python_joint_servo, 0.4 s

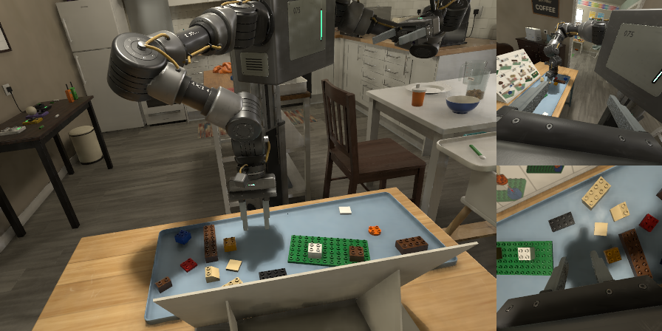R joints 73 81 -114 128 -57 -43 -2, 304 -503 88, 20 -22 -96, -75 -67 0, 42. L joints 60 33 -39 115 -67 43 -120, 376 53 438, -51 -83 -22, -84 54 -6, 110. Torso joints 835. Camera 743 -934 568, -64 62 -46, 73 68 -10
right.servo_j([1.278, 1.413, -1.991, 2.234, -0.987, -0.751, -0.042])
right.gripper.move(0.042)
left.servo_j([1.051, 0.578, -0.687, 2.003, -1.165, 0.744, -2.087])
left.gripper.move(0.110)
torso.move(0.835)

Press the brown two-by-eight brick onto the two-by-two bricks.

right.servo_j([1.227, 1.760, -2.142, 2.256, -0.541, -0.706, -0.712])
left.servo_j([1.050, 0.578, -0.688, 2.003, -1.165, 0.743, -2.090])
torso.move(0.836)
